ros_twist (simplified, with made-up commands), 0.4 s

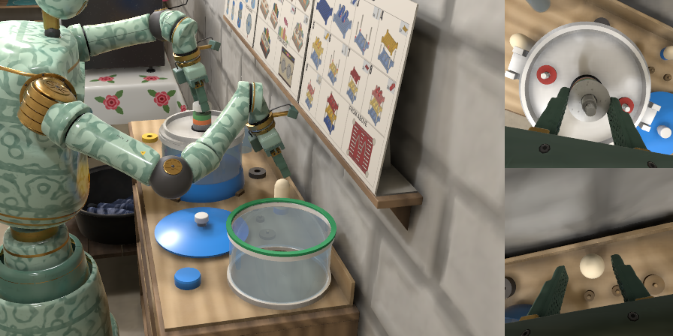R 639 -220 139, 43 1 -90, 0 -100 -1, 56. L 467 -20 247, 25 5 -97, 17 -99 -1, 48. Base. Camera 222 -1633 848, 21 87 -44, 97 -23 2

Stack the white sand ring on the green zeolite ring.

right_twist: {linear: {x: 0.000, y: 0.000, z: 0.000}, angular: {x: 0.00, y: 0.00, z: 0.00}}
right_gripper: {position: 0.056}
left_twist: {linear: {x: 0.001, y: 0.000, z: -0.017}, angular: {x: 0.00, y: 0.00, z: 0.00}}
left_gripper: {position: 0.063}
cmd_vel: {linear: {x: 0.000, y: 0.000}, angular: {z: 0.000}}
